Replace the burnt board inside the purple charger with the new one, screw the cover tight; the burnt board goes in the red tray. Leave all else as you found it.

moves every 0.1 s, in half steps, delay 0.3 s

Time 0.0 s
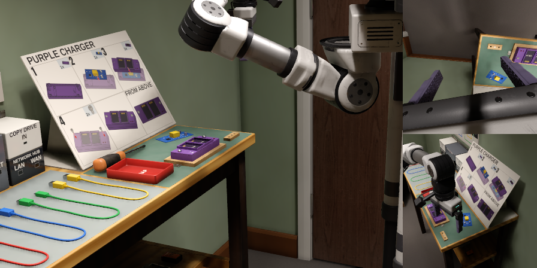C517 R524579690499600500482499402110e497546608

hold
R500496500
R500486500e500486500
R500470500e500470500
R500456500e500456500
R500446500e502452502
R500450500e502454502
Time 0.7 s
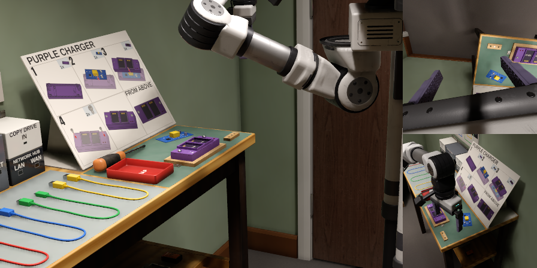C517 R524576690499600500482499402110e497543608

R500456500e500458500
R500458500e500458500
R500460500e500458500
R500460500e500460500
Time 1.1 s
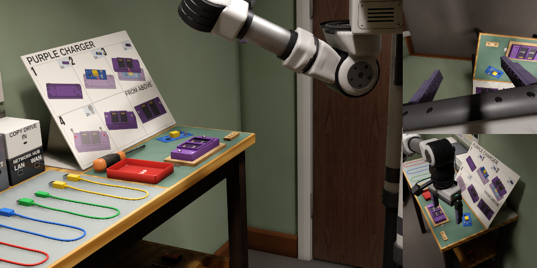C517 R524566690499600500482499402110e497534608

R500462500e500460500
R500460500e500460500
R500460500e500460500
R500460500e500460500
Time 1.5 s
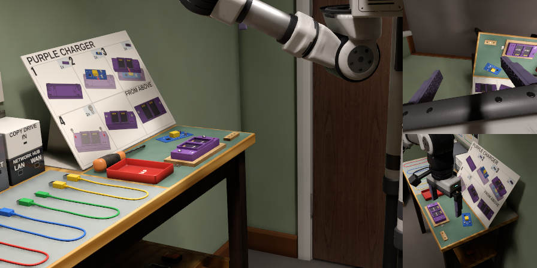C517 R524557690499600500482499402110e497525608

R500466500e498462498
R500476500e498468498
hold
hold
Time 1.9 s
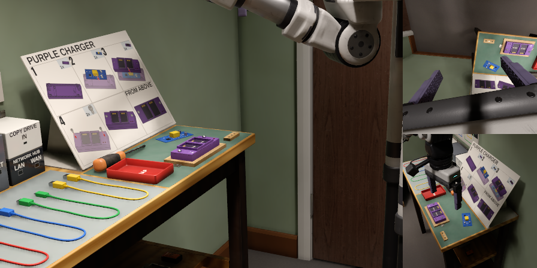C517 R524549690499600500482499402110e497517608

hold
hold
hold
R488508490499496496460
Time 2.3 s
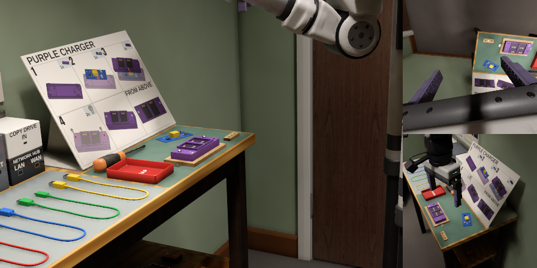C517 R524548690499600500482499402110e497515608

R473518476499488492460
R451536456500478488460
R433548441499472482500
R418558429500466478460
R414560428500464478460e521536401
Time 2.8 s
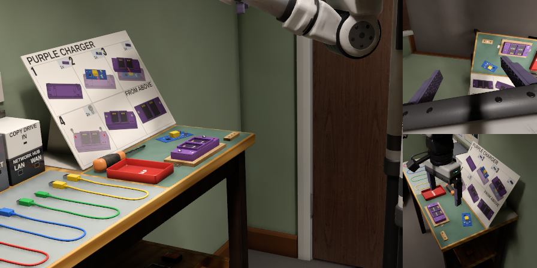C517 R521551687503600499488499401110e496520602

R414560426502464479472e529530403
R414558426502464479500e528538416
R414562426504462477500
R412562428506462479500
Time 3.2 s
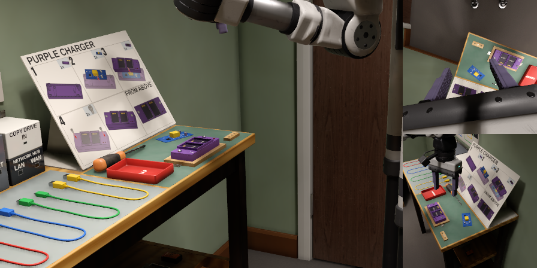C517 R502564671520598503515500401053e499529582

R412560428509464480500
R412560430509464480500
R412560430511464480500
R412560430511464482500
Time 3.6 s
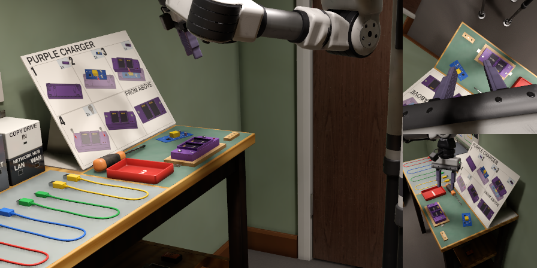C517 R484577656533593515540500409049e504542568

R410560431513462483500
R408560431513462483500
R409560433516464485500
R409558433516464487500
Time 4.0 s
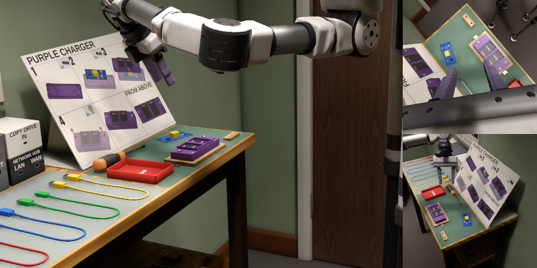C517 R468588643540587530560500420049e507555562

R411556435516464489500
R416552440516466489500
R435540455513474492500
R459524473508484497500
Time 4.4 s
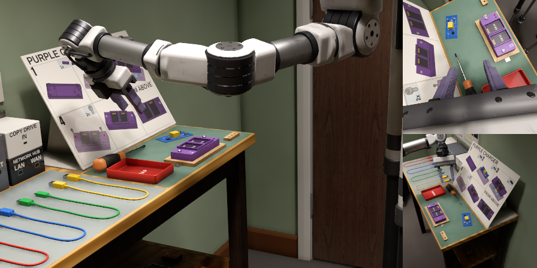C517 R449600629539577550579500439049e508565562

R479510487
R493502497500498502500
hold
hold
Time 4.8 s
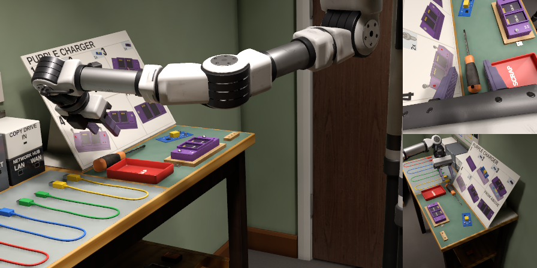C517 R438607620534571562588500452049e506569565

hold
hold
R498510502500500500497
R499526504
R501548504
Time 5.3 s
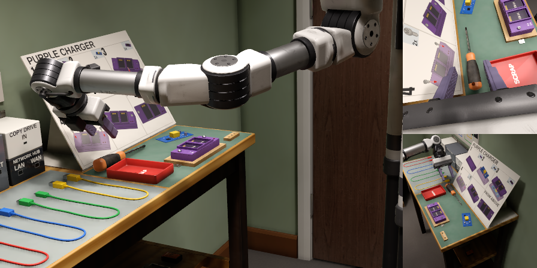C517 R437607620533571562588500453049e506569565

R501562504500502498497
R501562504
R501554504500500500497
R502542502
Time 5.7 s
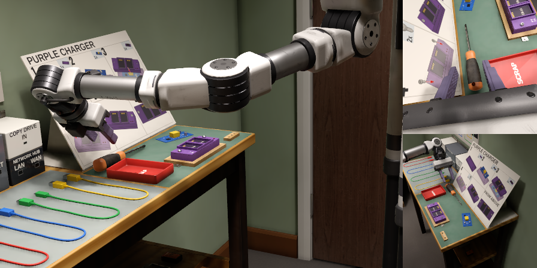C517 R437614621534571562588500452043e506573567

R502530500
R500516500
hold
hold
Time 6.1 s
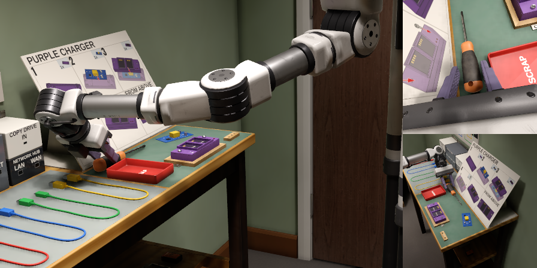C517 R438625622534570562588500452040e506577568

R500500500500500500497
hold
hold
hold
R500498500500500500497
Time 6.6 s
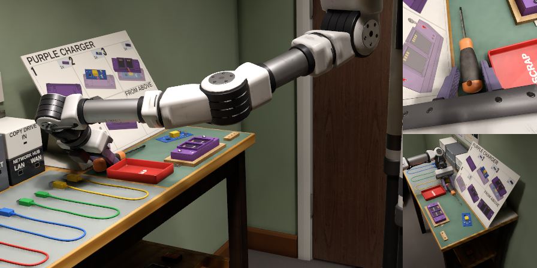C517 R437626622534571562588500452040e506577568

hold
R500500500500500500497
hold
R500498500500500500497
